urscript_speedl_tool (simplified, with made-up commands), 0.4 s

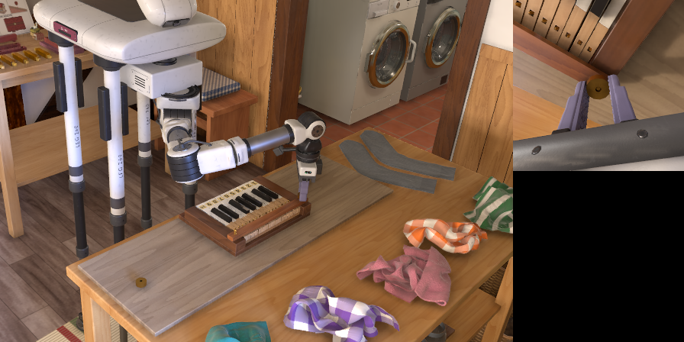R 203 959 1549, 0 100 0, -1 0 100, 25. Base. Camera 1043, 3 50 87, 100 -7 0

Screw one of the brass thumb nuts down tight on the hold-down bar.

speedl(in_tool([0.002, 0.000, 0.000, 0.00, -0.01, 2.09]), a=5)
rq_move(211)
set_base([0.000, 0.000, 0.000])
